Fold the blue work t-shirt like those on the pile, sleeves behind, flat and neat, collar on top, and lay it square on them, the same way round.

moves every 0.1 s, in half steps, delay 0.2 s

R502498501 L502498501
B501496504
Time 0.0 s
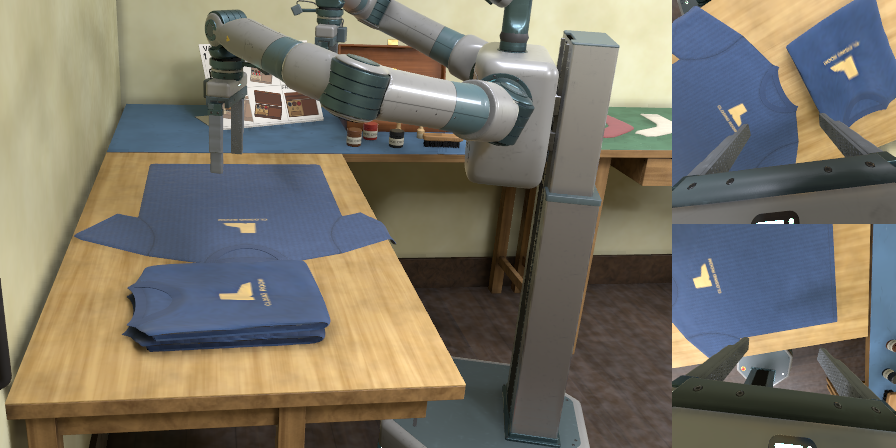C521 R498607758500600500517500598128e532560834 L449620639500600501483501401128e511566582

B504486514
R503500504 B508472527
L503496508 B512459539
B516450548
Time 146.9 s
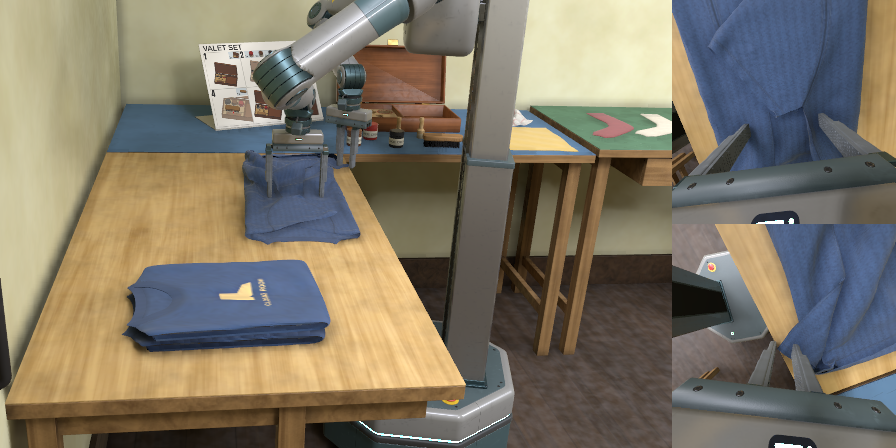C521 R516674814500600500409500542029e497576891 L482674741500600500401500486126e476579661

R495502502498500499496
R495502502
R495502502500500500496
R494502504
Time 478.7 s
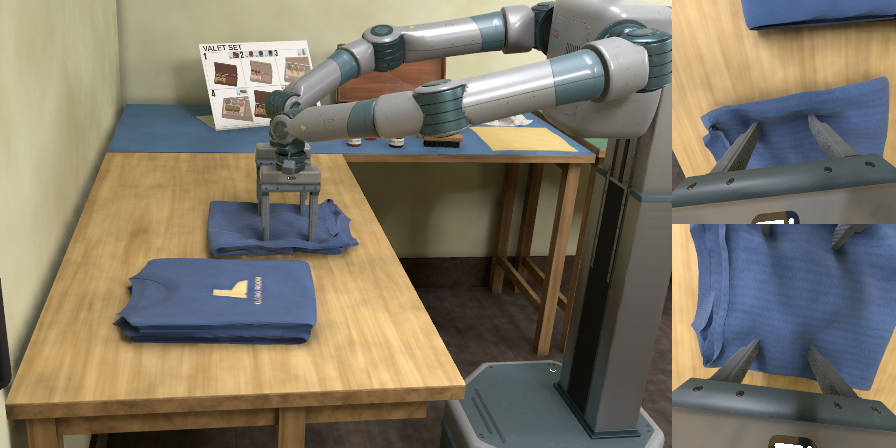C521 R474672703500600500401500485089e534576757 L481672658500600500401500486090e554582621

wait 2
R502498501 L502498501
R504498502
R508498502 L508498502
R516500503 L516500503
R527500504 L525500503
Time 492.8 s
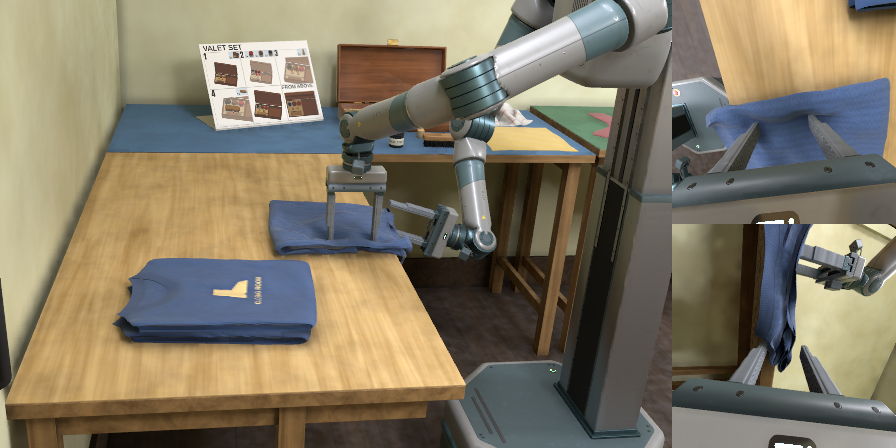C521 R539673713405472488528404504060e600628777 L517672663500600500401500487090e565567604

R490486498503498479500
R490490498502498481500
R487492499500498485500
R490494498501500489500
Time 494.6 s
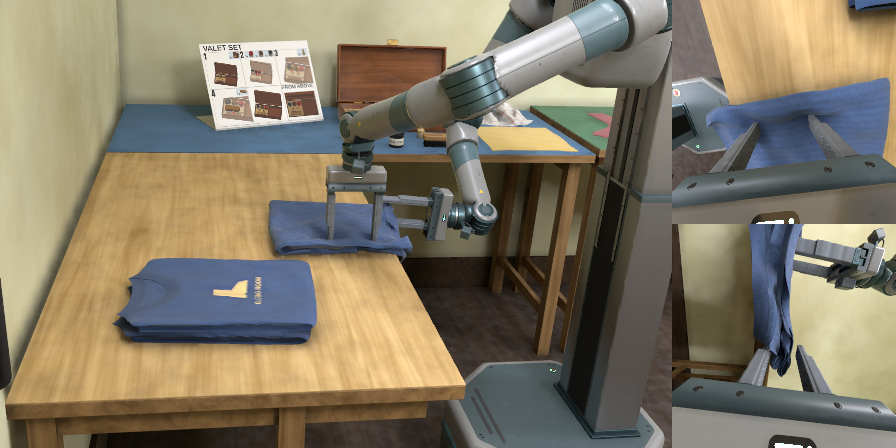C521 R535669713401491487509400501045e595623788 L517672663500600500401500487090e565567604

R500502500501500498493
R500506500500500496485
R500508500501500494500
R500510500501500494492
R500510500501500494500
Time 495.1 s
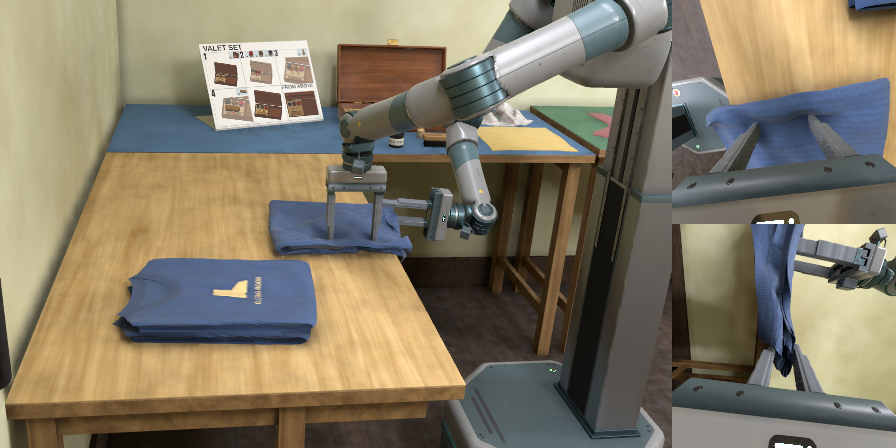C521 R535670712401492487508400501030e595623788 L517672663500600500401500487090e565567604

R500510500501500494493
R500510500501500494500
R500510500501500494494
R500508500501500494500
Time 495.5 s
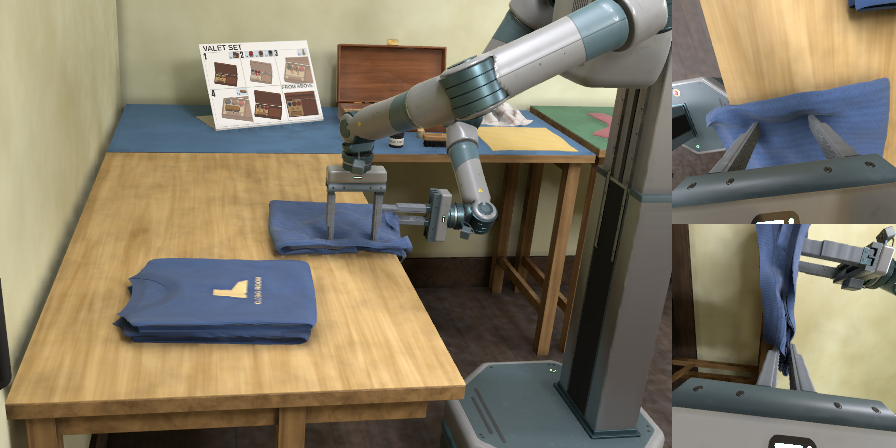C521 R535672712401496487504400501015e595623788 L517672663500600500401500487090e565567604

R500506500501500494500
R500504500
hold
hold
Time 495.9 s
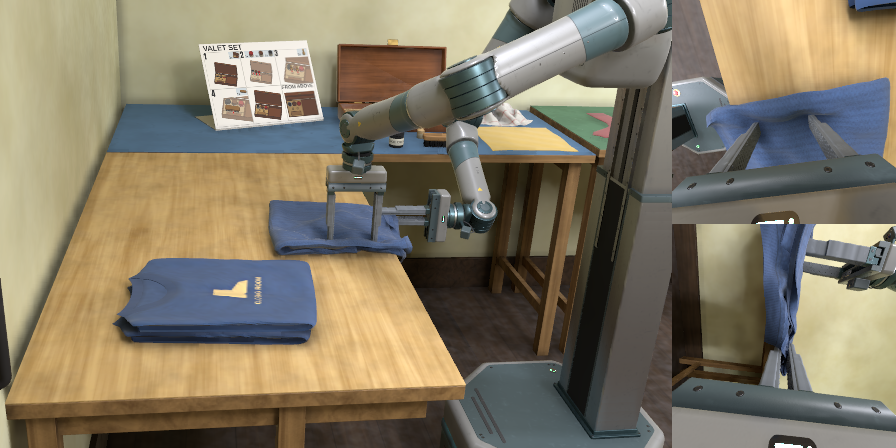C521 R535673712401499487501400500011e595623789 L517672663500600500401500487090e565567604

R502500501500500500495
R502500501500500500495
R503500499500500500495
hold
hold
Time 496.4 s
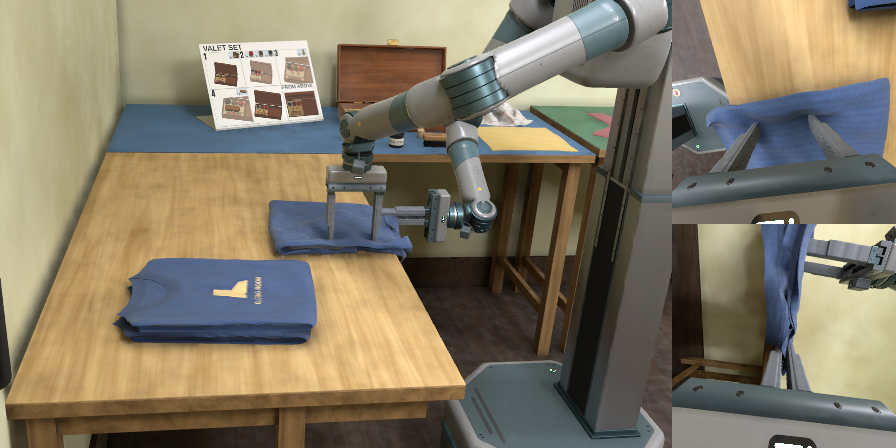C521 R534673713401500487500400500008e595623789 L517672663500600500401500487090e565567604

hold
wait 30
L503486499500500500503
L503470499500498500505
L504448500
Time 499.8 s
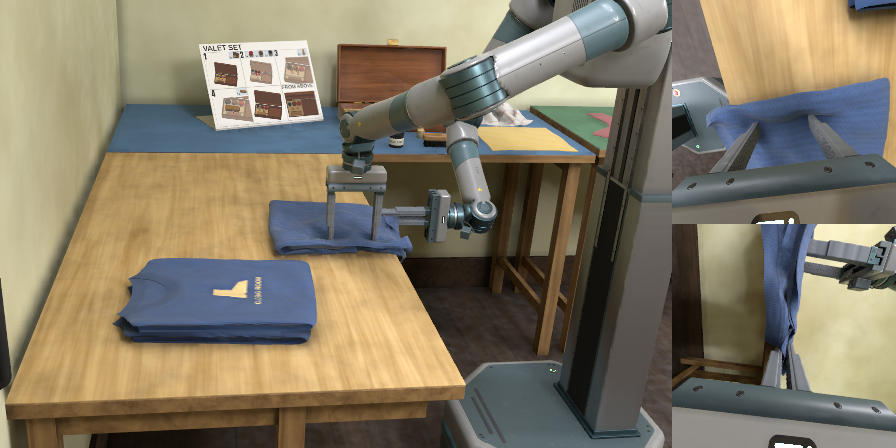C521 R535673712401499487501400500008e595623789 L517672663500600500401500487091e565567604

L508432502501498503504
L517426501499500513500
L529428500497500525505
L543436498496500533500
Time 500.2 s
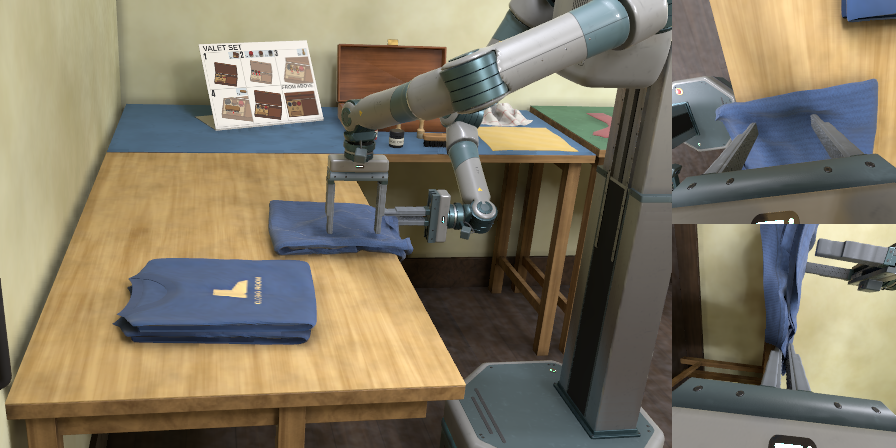C521 R535673712401499487501400500008e595623789 L517664663499600500401499486099e564564601

L556444498495500540504
L566452500494500541500
L572462501496500542500
L572474502496500542500e523520475
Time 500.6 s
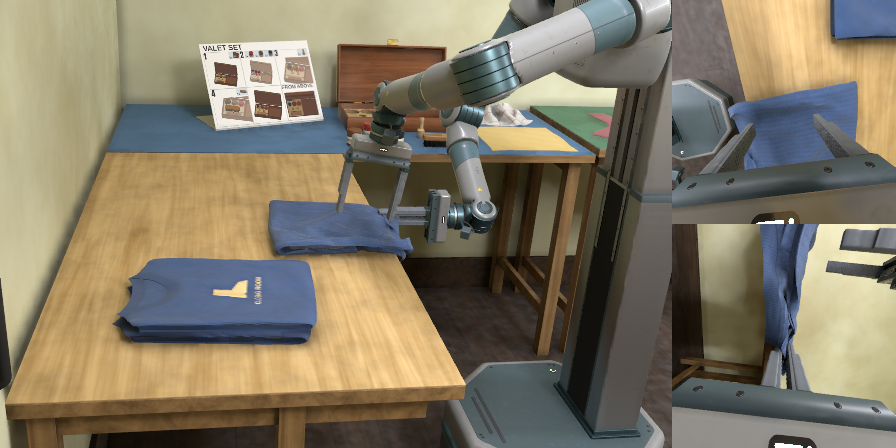C521 R535673712401499487501400500008e595623789 L524654663481598497403480486108e567559593

L570484502496500542500
L567490503495500544500
L568498505495500544503
L568502505495500544500
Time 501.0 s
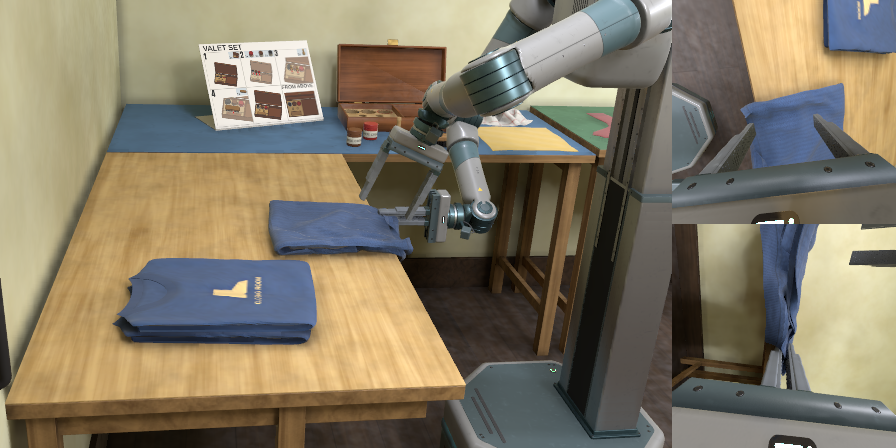C521 R535673712401499487501400500008e595623789 L535650663458591494410458487108e571561588

L568506505495500544500
L566508504495500544500
L565510504495500544500
L562512505495500544500
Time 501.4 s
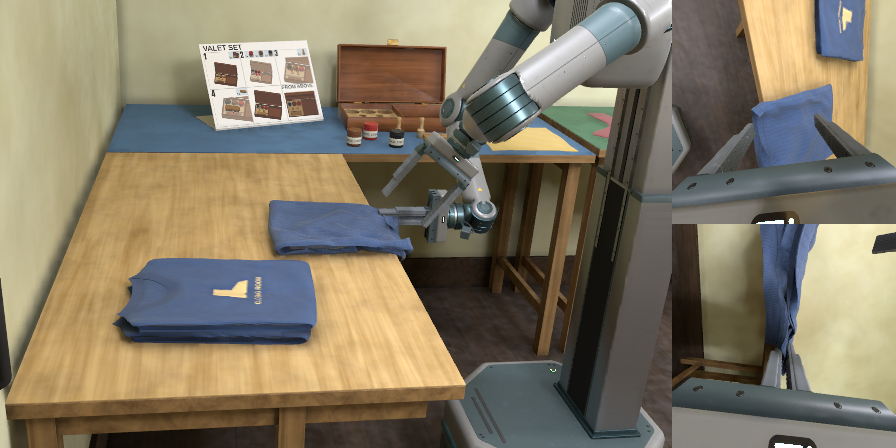C521 R535673712401499487500400500008e595623789 L546651663437578491423437489111e575573589

L557512506495498544500e555600530
L548514505495498544500e568602525
L542518504495498544500e577598520
L536524503493500543500e579590519
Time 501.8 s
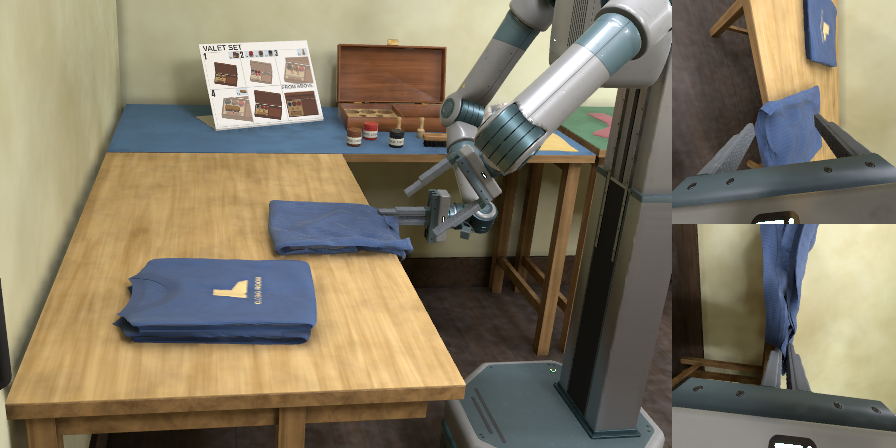C521 R535673712401500487500400500008e595623789 L555654664421560489441420491111e582588594

L531530504493500543500e582584518
L527536504493500543500e584580519
L525542503495500544500e587576523
L522548504495500544500e587570527
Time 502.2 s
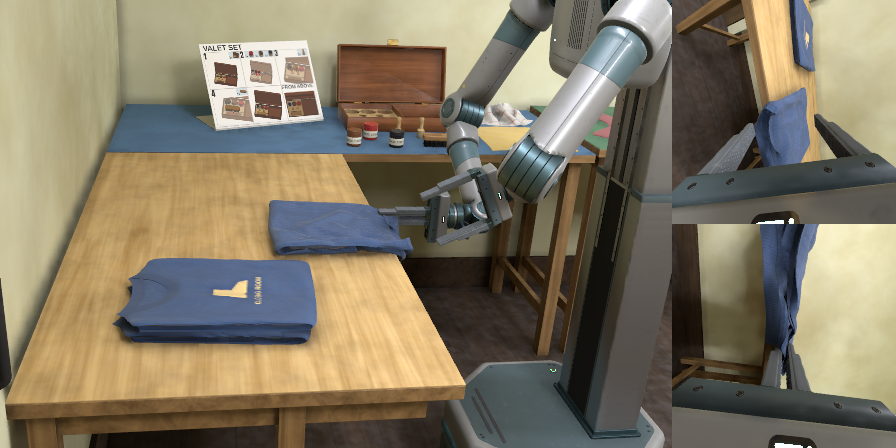C521 R535673712401500487500400500008e595623789 L561658665409539487461408494111e594603598

L519552502495500544500e584566533
L514556502493500543500e582562538
L509556500493502543500e579558543
L502552501493502539500e572550545
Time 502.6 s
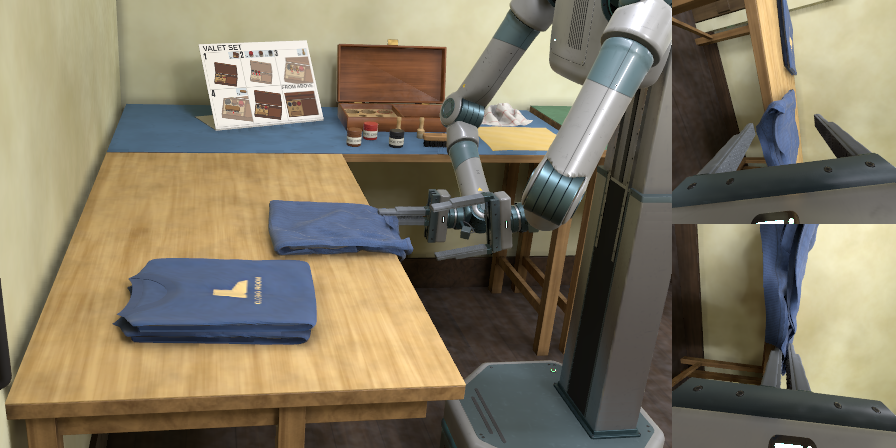C521 R535673712401500487500400500008e595623789 L564666665402515486485401497111e608615602

L496546500496502533500e563542545
L492538498495500524500e551534542
L492530498496500518500e537524535
L496520498498500510500
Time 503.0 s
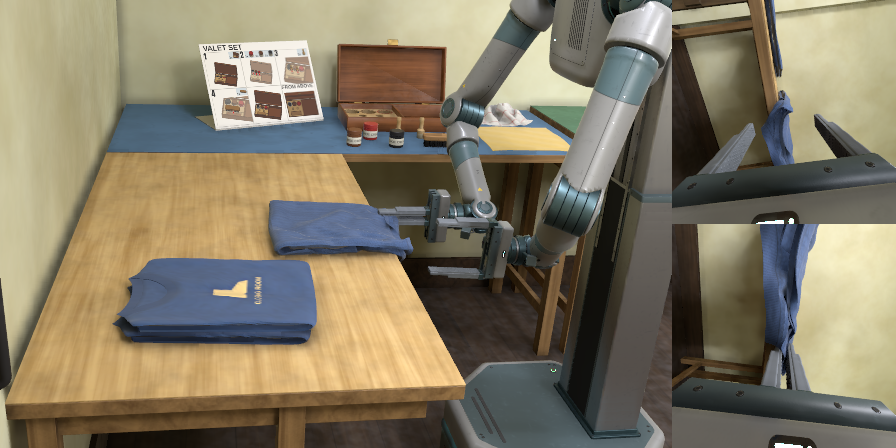C521 R535673712401500487500400500008e595623789 L563674665401493486507400500111e620624610

L498510499
hold
L500500500500500500500
hold
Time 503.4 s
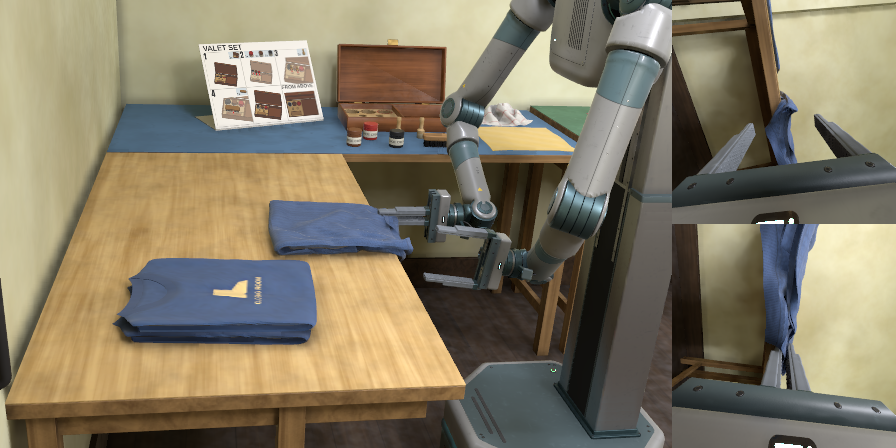C521 R535673712401499487501400500008e595623789 L562677665402486487514401502111e625627614

hold
L498498499499500502500
L492498498500500504500e508504502
L483498499499500506500e511506505
L478496499498500508500e512506508
L472494498499500511500e511506514
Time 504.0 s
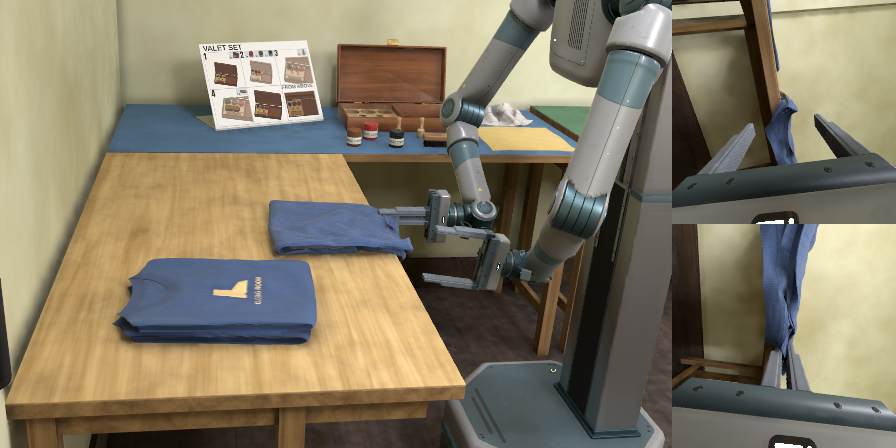C521 R535673712401499487500400500008e595623789 L561677665402485487515401502111e625627615

L468494498499500513500e511508518
L463496498499500513500e503506521
L461494498497500512500
L459492498498500510500
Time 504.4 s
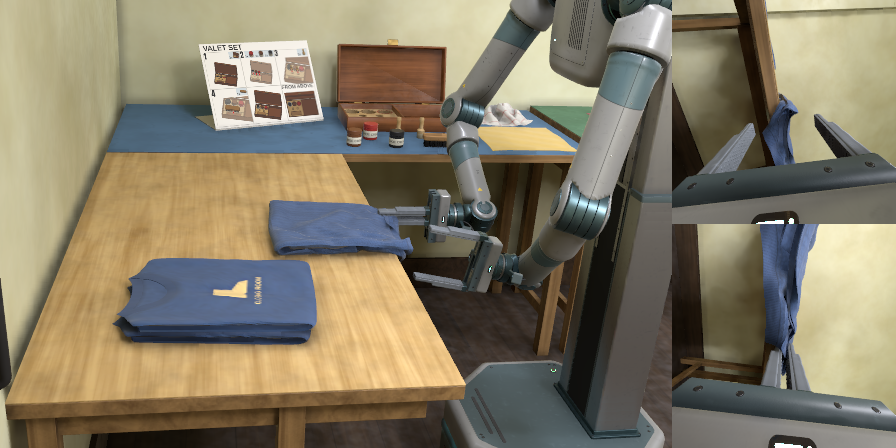C521 R535673712401499487500400500008e595623789 L557677665403479486521402502111e627629617

L460492497498500510497
L460490497500500509500
L464486497500500509478
L474476499
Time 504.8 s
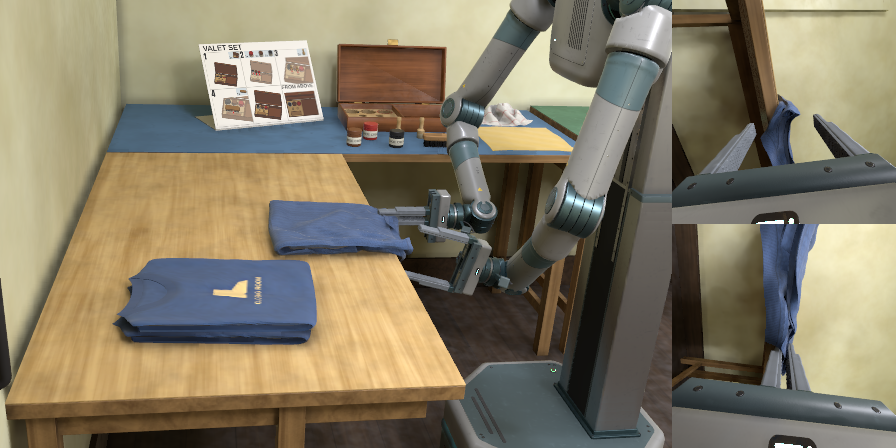C521 R535673712401499487500400500008e595623789 L550676664405473487527404504108e626629620

L483468499500500500485
L492466498500500491500
L496468498501500483492
L496474498503500479500
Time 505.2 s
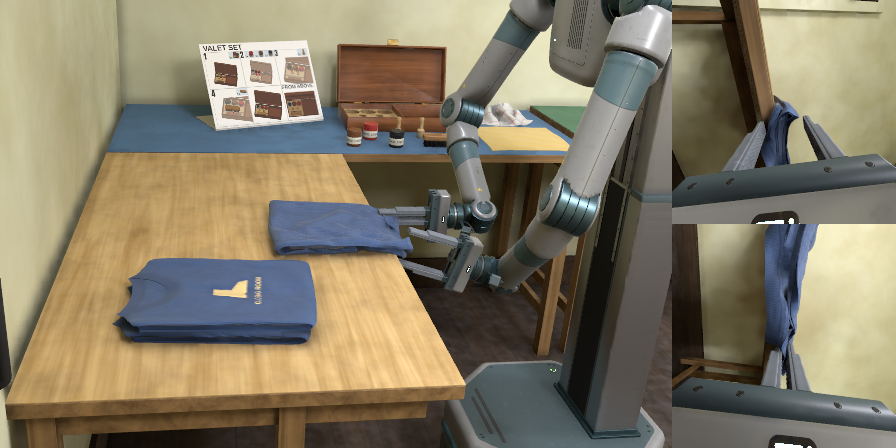C521 R535673712401499487501400500008e595623789 L545673664405471487529404503070e623628620

L494480499504500478495
L489486499503502479500
L486490498501502483497
L486494498502500486500
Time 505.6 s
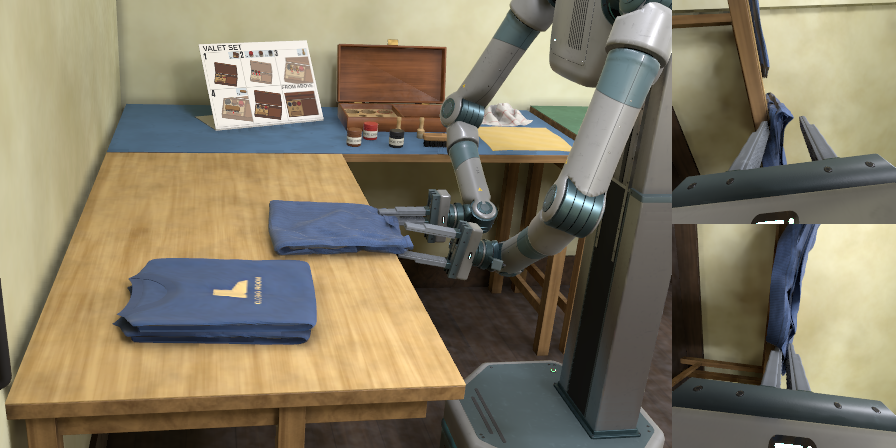C521 R535673712401499487501400500008e595623789 L544669664403483486517402502057e622625612

L487496499501500489500
L494498499501500494500
hold
hold
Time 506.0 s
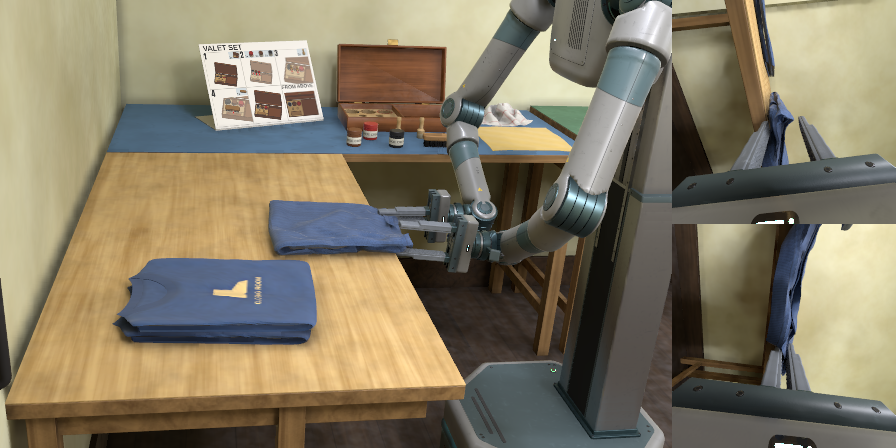C521 R535673712401499487501400500008e595623789 L542668663401491486509400501054e621623607

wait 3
L502498496
L500498496
hold
L501498498
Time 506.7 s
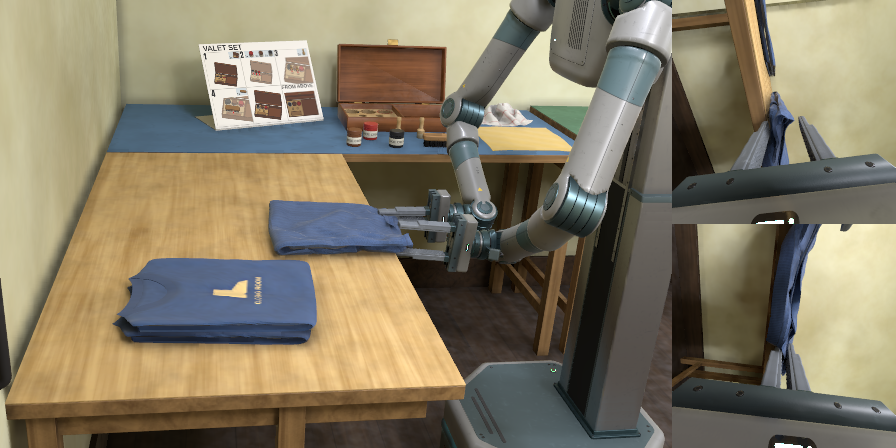C521 R535673712401499487501400500008e595623789 L542668663401491486509400501054e621623606

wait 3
L501502503501500498492
L500506504502500496484
L498508504501500494500
L499510502501500494492e493498501
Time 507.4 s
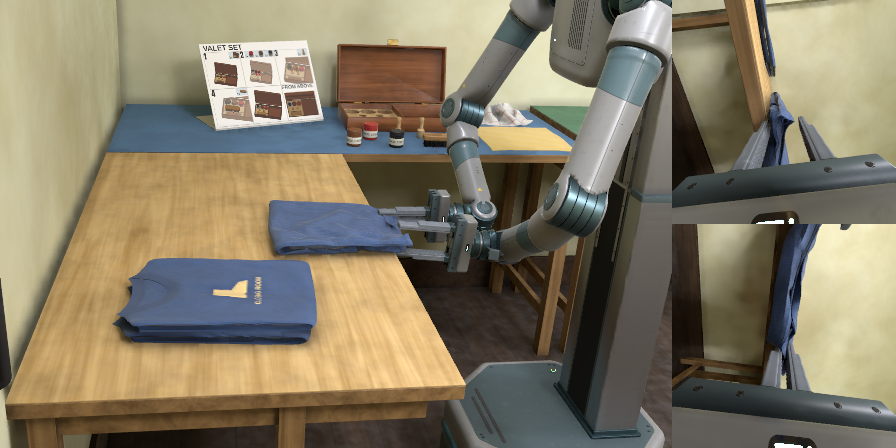C521 R535673712401499487501400500008e595623789 L542668663401492486508400501046e621623606

L499510502501500494500
L500510500501500494492
L500510500
L500510500501500494492
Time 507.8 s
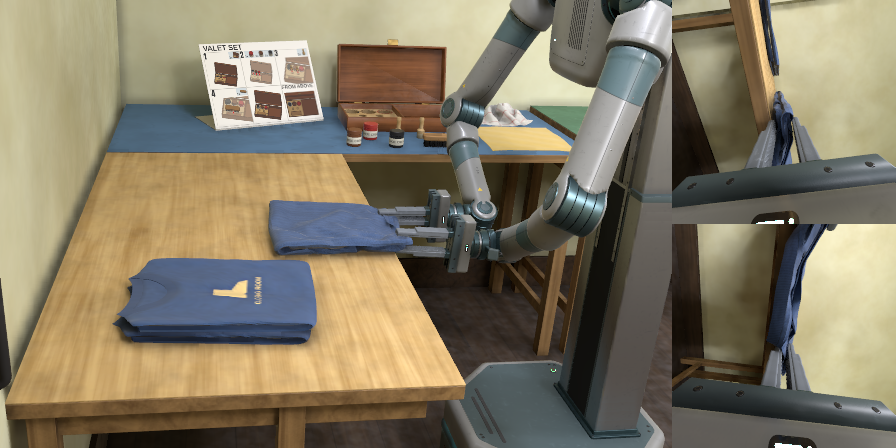C521 R535673712401499487501400500008e595623789 L541670663401495486505400500030e620623606

L500510500501500494500
L500510500501500494495
L501508498
L503508499
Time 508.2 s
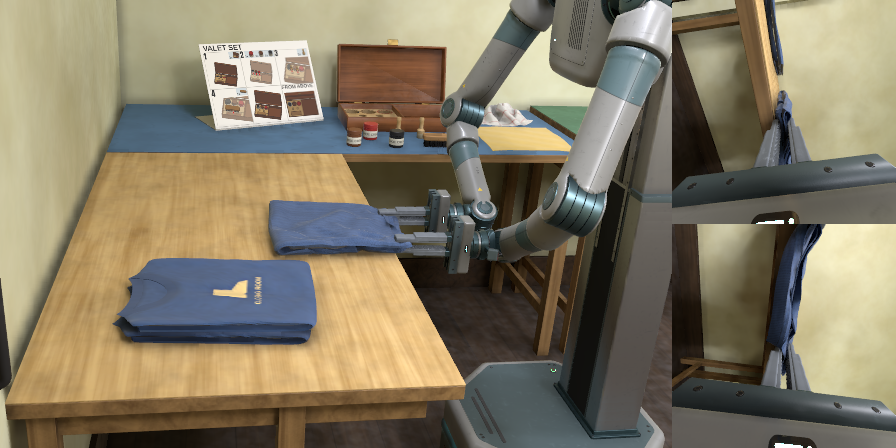C521 R535673712401499487501400500008e595623789 L541672663401498486502400500015e620622606

hold
L502502501
hold
L502498501500500500495
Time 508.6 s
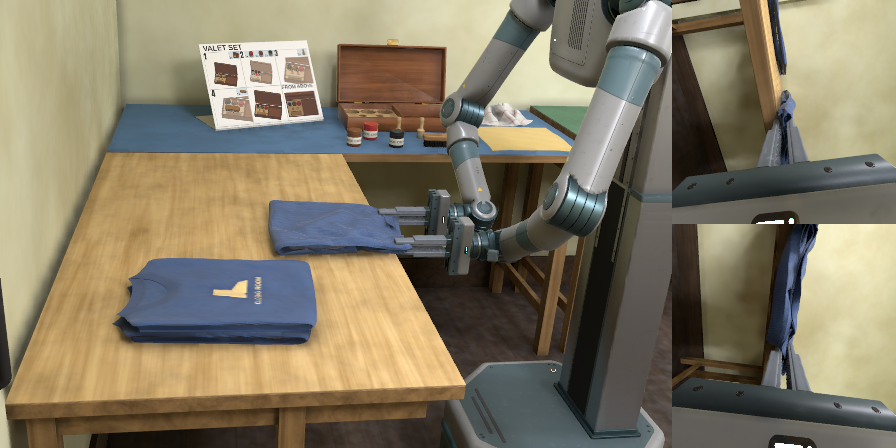C521 R535673712401499487501400500008e595623789 L541673663401500486500400500011e620623606

L502498501500500500495
hold
hold
L500500500
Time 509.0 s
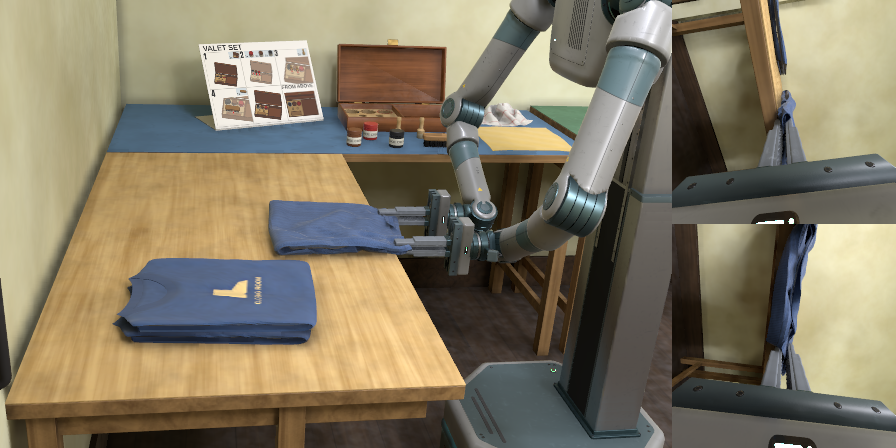C521 R535673712401499487501400500008e595623789 L541674663401500486500400500007e620623606

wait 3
R502492501502500496500e489492506 L502492501502500496500
R500484500502500492500 L503482499502500492500
R499472502501500487500 L501472498501500487500
R499462502504500482500 L501462498501500483500
R497452501504500478500 L498452499504500478500e484472455
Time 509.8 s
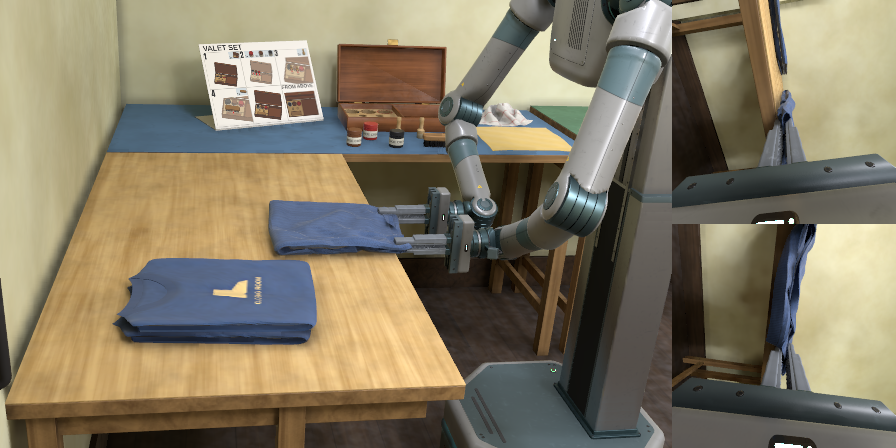C521 R534672712401502487498400500008e594622789 L541672663401502486498400499007e620622605

R496444500504500473500 L496444498504500473500e479466450
R494438499504500469500 L494438499505500469500e474464451
R494436499504500469500 L492436498504500469500
R492434498504500469500 L491436500504500469500
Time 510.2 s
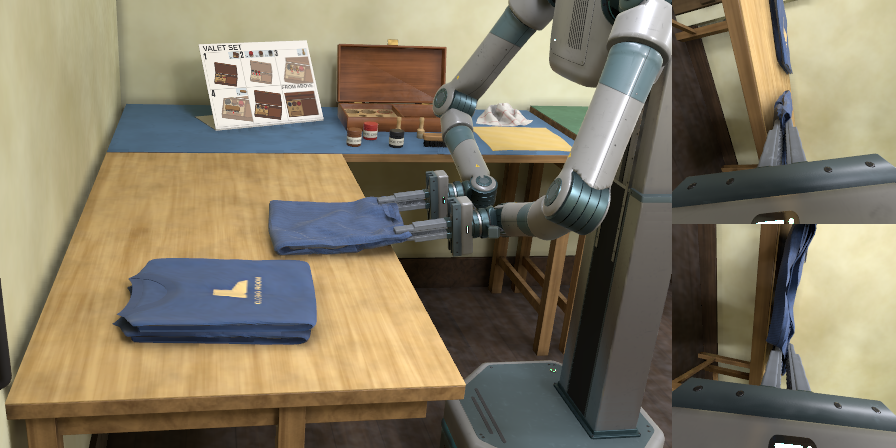C521 R534665713402515487485401498008e590618796 L541665663402516486485401498007e618618598

R490436498504500469500e459462523 L490436498504500469500
R486436496504500469500e455460516 L487436499505502469500
R486438498505500469500e453460511 L486436498505502469500
R484438497505500471500e454460509 L483438499505500471500
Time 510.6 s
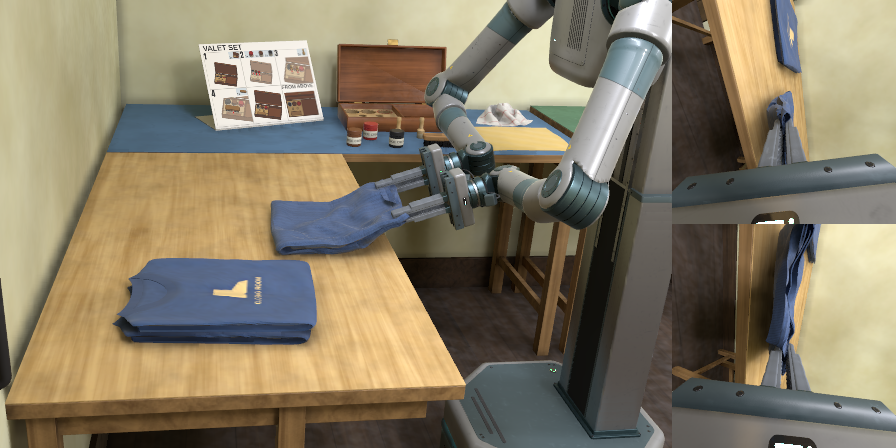C521 R532655712406533488467406496008e584613801 L539655663407533487467406495007e614613591

R482438496505500471500 L483438499505500471500
R480438495503500470500 L479438497503500470500
R479438497504500469500 L479438497503500470500
R479438497504500469500 L479440497504500469500e442452491
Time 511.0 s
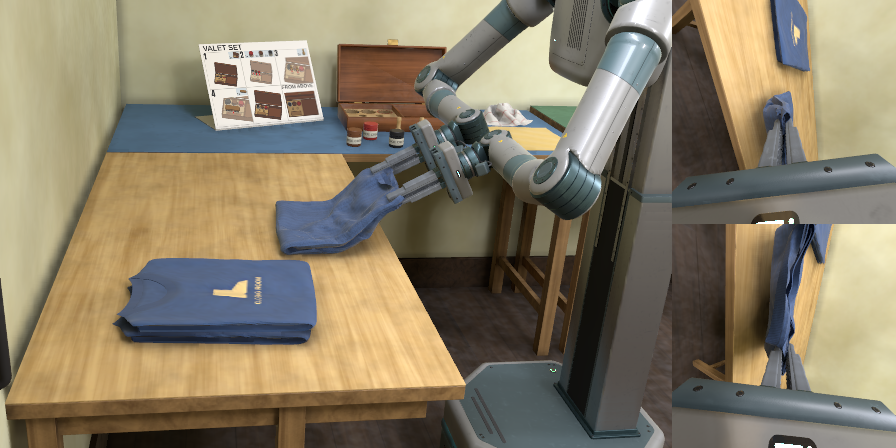C521 R529645712413548489452412493008e577606803 L536645662413549488452413493007e608606588

R477438498505500469500 L478440499505500469500
R475440497505500471500 L475440497505500471500
R473440496505500471500 L475440497505500471500
R473442496503500470500e445446485 L471442495503500470500
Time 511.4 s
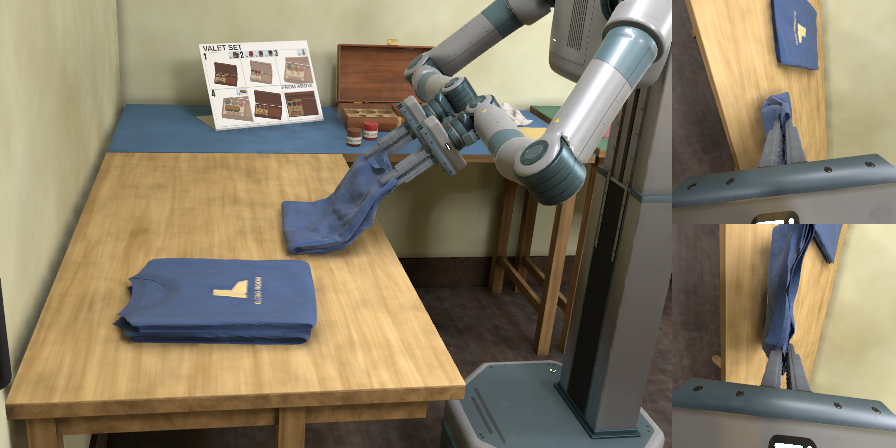C521 R525636711423563490438422491008e569600802 L532636662423563489438422491007e600599586

R471442495503500470500 L470442497505500471500
R469442495503500470500 L469442496505500471500
R468444494505500471500 L469444496505500471500
R467444496505500471500 L467444496503500470500
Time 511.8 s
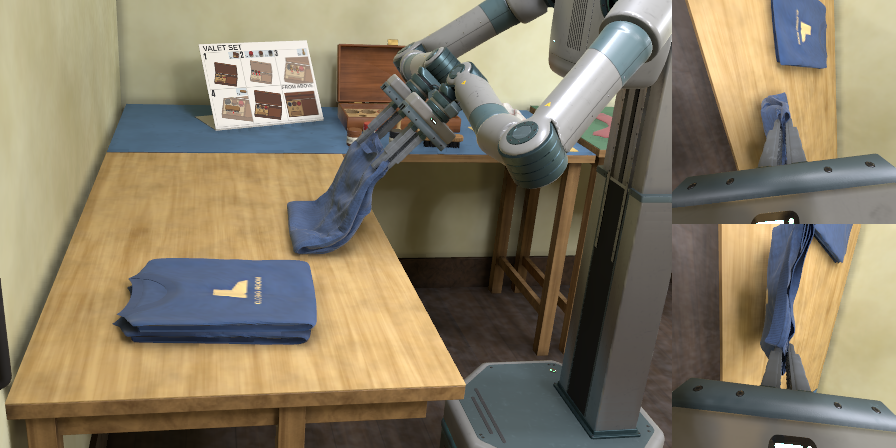C521 R520627711434574491426433490008e561592800 L527627661434575491426433489007e591592586

R467444496505500471500 L467446496505500471500
R464446497503500470500 L464446497505500471500
R463446494503500470500 L462446496505500471500
R461448493502500472500e457434478 L462448496504500473500e454440514
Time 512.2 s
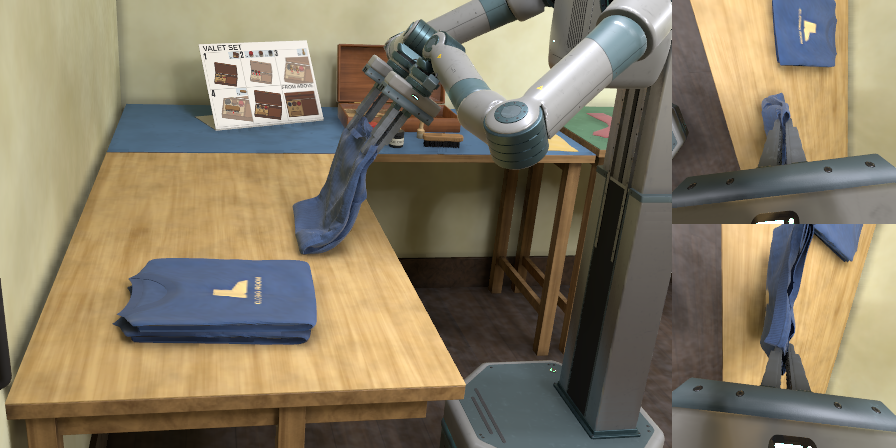C521 R514618710447584494416446488008e553583797 L521618660447585493416447488007e583583587

R459450494504500473500e456420480 L460450495504502473500e451428510
R459452494504500473500e457420478 L459452494504502473500e452420509
R457452493504500473500e461420475 L456452495504500473500e454422514
R457452493504500473500e463418474 L456452495504500473500e454422518
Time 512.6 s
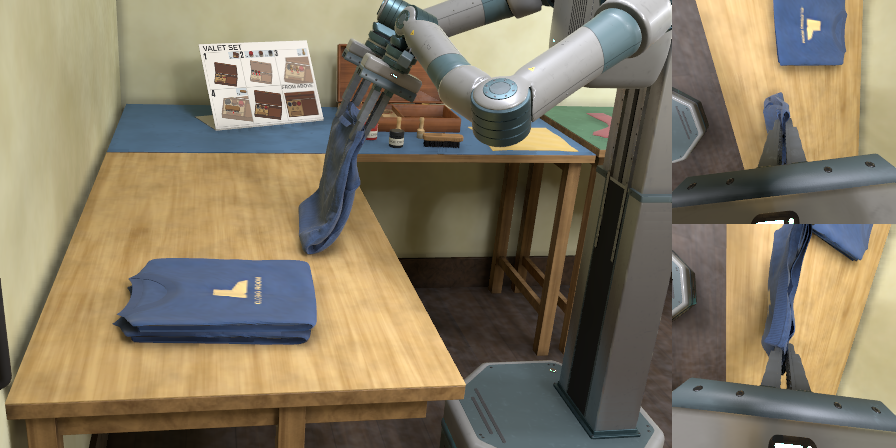C521 R507610709461592495409460487008e547573793 L514611659461592495409461487007e576574589

R458450496504500473500e466422469 L458450496504500473500e455416521
R460446497502500472500e469422468 L460446495504500473500e458410520
R464442497502500472500e470418464 L465444495504500473500e460410523
R468440494504500473500e473410463 L467438496504500473500e464418530
